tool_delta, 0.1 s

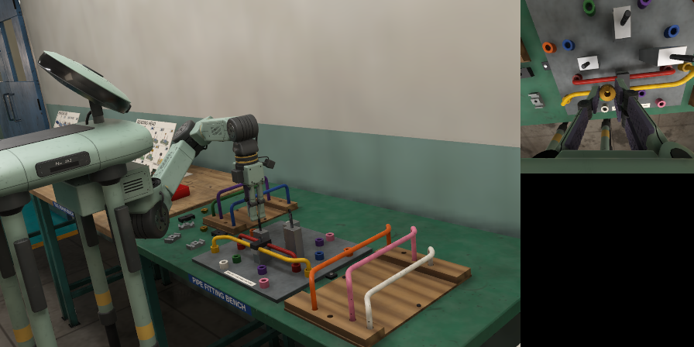R -86 510 1435, -1 100 0, 53 1 -85, 24. Base. Camera 652, -4 27 96, 99 13 0

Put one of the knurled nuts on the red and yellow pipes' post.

R487531517499501489478 B500500500
